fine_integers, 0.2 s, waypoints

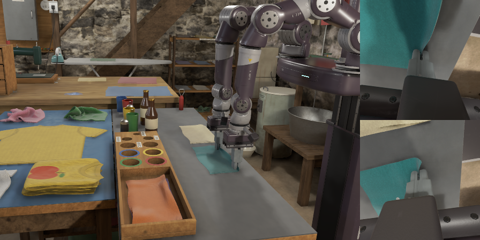R 391 -97 14, -1 0 -100, -100 -1 1, 2. L 388 93 14, -1 0 -100, -100 0 1, 2. Base. Camera 814 1108 486, -20 -94 -28, -98 20 3
39070,-9680,1365,22242,-22120,-45,192,38837,9267,1385,22146,-22224,-48,194,0,0,0

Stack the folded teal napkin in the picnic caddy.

39690,-9710,2664,22275,-22119,-29,46,39384,9300,2784,22134,-22237,-45,76,0,17,0
